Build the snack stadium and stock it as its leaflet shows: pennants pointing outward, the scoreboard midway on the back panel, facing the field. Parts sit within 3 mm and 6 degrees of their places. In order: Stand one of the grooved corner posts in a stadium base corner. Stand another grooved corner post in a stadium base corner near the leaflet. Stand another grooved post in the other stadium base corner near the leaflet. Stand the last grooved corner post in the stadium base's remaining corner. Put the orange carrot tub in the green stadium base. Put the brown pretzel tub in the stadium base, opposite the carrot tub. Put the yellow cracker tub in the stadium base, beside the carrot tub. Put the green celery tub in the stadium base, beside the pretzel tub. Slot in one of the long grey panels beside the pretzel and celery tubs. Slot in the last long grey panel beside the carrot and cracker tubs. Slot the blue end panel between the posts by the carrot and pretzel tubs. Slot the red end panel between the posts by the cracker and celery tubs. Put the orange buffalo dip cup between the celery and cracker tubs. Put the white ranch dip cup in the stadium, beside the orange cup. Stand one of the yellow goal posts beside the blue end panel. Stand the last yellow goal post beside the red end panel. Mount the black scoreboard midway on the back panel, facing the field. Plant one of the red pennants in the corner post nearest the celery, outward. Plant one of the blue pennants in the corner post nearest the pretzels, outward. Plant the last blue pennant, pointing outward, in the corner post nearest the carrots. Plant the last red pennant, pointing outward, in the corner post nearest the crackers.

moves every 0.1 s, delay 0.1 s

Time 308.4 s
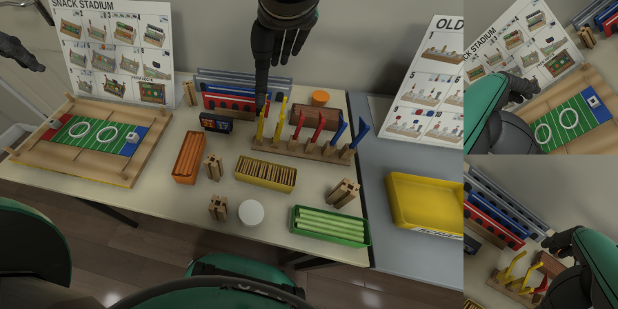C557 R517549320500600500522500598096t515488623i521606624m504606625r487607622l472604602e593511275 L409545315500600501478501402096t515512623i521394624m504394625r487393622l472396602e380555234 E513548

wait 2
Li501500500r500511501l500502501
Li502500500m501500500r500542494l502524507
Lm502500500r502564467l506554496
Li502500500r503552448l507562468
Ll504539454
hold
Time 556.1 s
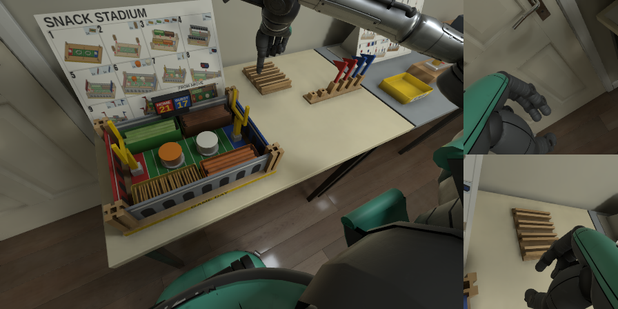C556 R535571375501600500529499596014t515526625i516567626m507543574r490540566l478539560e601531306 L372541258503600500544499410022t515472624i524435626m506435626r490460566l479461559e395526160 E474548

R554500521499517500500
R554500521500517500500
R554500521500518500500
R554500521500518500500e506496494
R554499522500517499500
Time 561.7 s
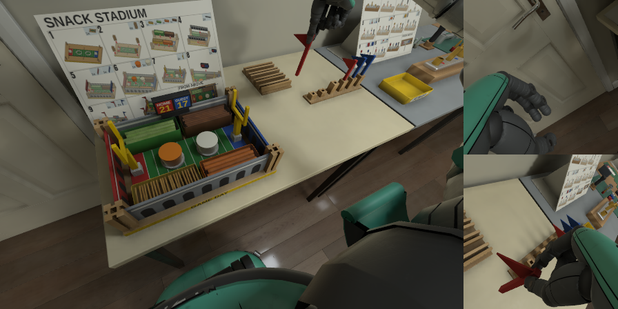C556 R561557384502600499564499577000t522540625i521560626m507543574r490540566l478539560e602528306 L372541258503600500544499410022t515472624i524435626m506435626r490460566l479461559e395526160 E474548

R447492478499487501500
R448491478500487501500
R448492477500486500500
R448492478500486500500
R448492478499487500500e476493514
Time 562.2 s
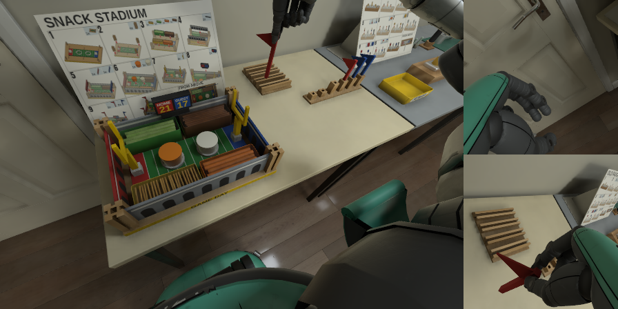C556 R534553373503600500544499590000t522540625i521560626m507543574r490540566l478539560e594527311 L372541258503600500544499410022t515472624i524435626m506435626r490460566l479461559e395526160 E474548

R448492478499487501500
R448491478500487501500
R448491478500487501500
R448491478500487500500
R448492478500487500500e467492510
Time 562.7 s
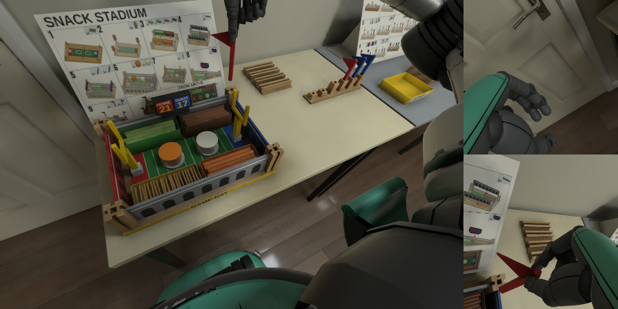C556 R505548361502600500520500598000t522540625i521560626m507543574r490540566l478539560e577523320 L372541258503600500544499410022t515472624i524435626m506435626r490460566l479461559e395526160 E474548

R448492478500487501500e465490508
R449492478500487501500
R449491478500486501500
R448492478500486500500
R448492478500487500500
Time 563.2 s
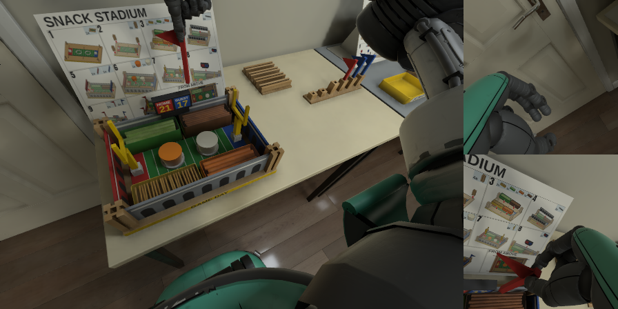C556 R478544350502600500497500600000t522540625i521560626m507543574r490540566l478539560e557519323 L372541258503600500544499410022t515472624i524435626m506435626r490460566l479461559e395526160 E474548

R448492478500487501500e460492498
R448491478500487501500e461490495
R449491478500487501500e460492493
R449492478500487501500e459491490
R449494478500487501500
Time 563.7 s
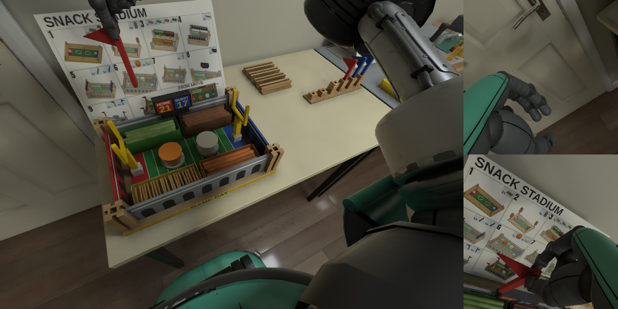C556 R451540339502600500474501597000t522540625i521560626m507543574r490540566l478539560e536515320 L372541258503600500544499410022t515472624i524435626m506435626r490460566l479461559e395526160 E474548

R451500479500487501500
R457512482500489501500
R472528489500493501500
R486538495
R497539499500499501500
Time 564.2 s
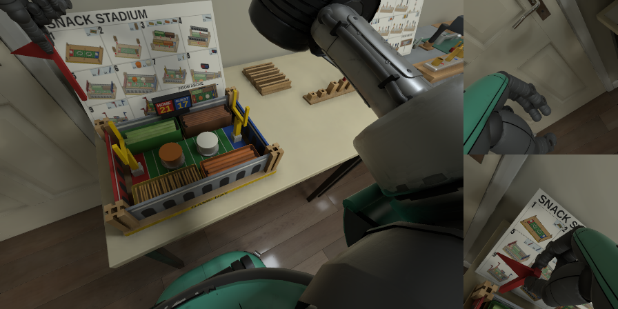C556 R431544331502600500457501591000t522540625i521560626m507543574r490540566l478539560e523517316 L372542258503600500544499410022t515472624i524435626m506435626r490460566l479461559e395526160 E474548

R501531500e506514505
R501517500e504506503
R500506500
hold
hold
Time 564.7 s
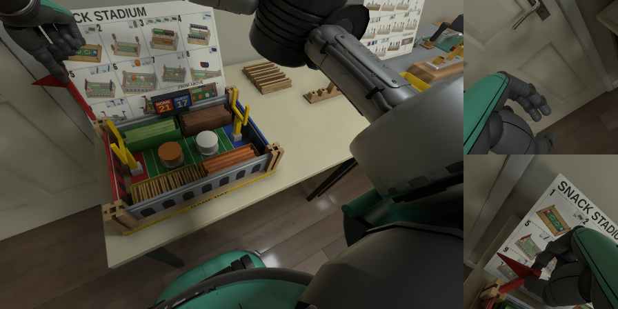C556 R430556330501600500457500590000t522540625i521560626m507543574r490540566l478539560e524522317 L372541258503600500544499410022t515472624i524435626m506435626r490460566l479461559e395526160 E474548

R503504501503497501500
R504507503505495502500
R504509503504496502500
R502507501
R501505500
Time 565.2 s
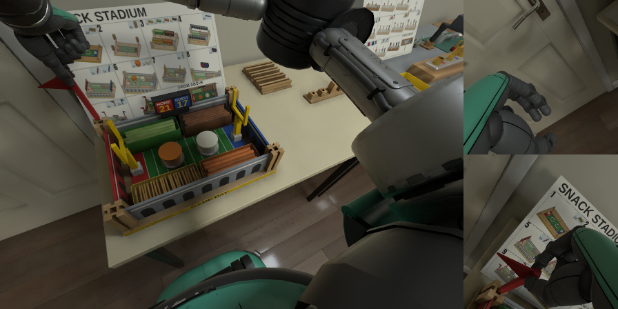C556 R431559331499600505452495588000t522540625i521560626m507543574r490540566l478539560e528524318 L372541258503600500544499410022t515472624i524435626m506435626r490460566l479461559e395526160 E474548

hold
hold
hold
R500502499
R499504499
R499506499
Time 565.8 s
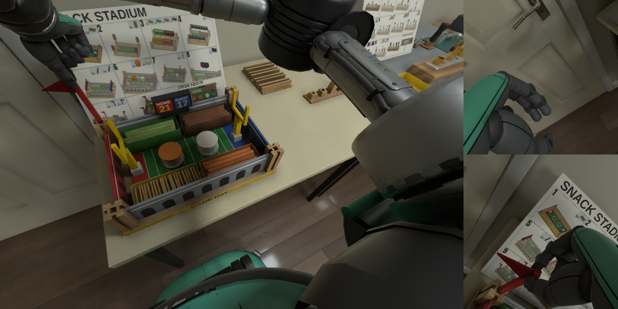C556 R431561331499600505452495588000t522540625i521560626m507543574r490540566l478539560e528525318 L372541258503600500544499410022t515472624i524435626m506435626r490460566l479461559e395526160 E474548

R500506500
hold
hold
R500500500
hold
R500502500
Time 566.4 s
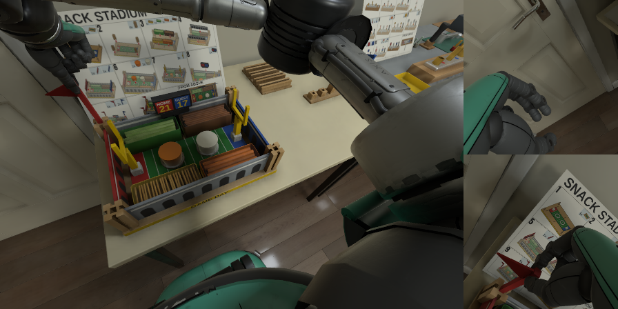C556 R431563331499600505452495588000t522540625i521560626m507543574r490540566l478539560e528526318 L372541258503600500544499410022t515472624i524435626m506435626r490460566l479461559e395526160 E474548

R500509500
R501518500
R501523500
R500521500e500507500
R500513500
